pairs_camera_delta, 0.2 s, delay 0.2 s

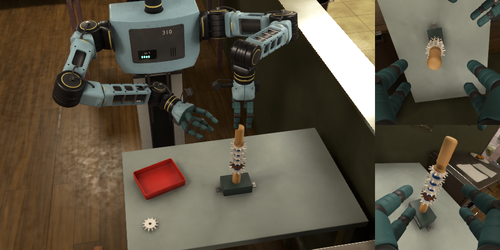R 66 11 1464, 79 55 -26, -47 29 -83, 65, tips 19 -41 131, 19 41 131, -19 41 131, -19 -41 131. L 167 -32 1343, 3 75 66, 2 -66 75, 80, tips 19 48 131, 19 -48 131, -19 -48 131, -19 48 131. Base. Camera 1200, -3 -75 -66

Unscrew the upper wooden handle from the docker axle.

R: position x=+22 y=+9 z=+6 rotation rx=+7.8 ry=+18.6 rz=-16.1 grip=+1 thumb thumb_x=+0 thumb_y=+0 thumb_z=+0 index index_x=+0 index_y=+1 index_z=+0 middle middle_x=+0 middle_y=+1 middle_z=+0 ring ring_x=+0 ring_y=+0 ring_z=+0 | L: position x=+0 y=+0 z=+0 grip=-1 thumb thumb_x=+0 thumb_y=+0 thumb_z=-1 index index_x=+0 index_y=+0 index_z=+0 middle middle_x=+0 middle_y=+0 middle_z=+0 ring ring_x=+0 ring_y=+0 ring_z=+0 | base forward=+0 left=+0 turn_left=+0.0
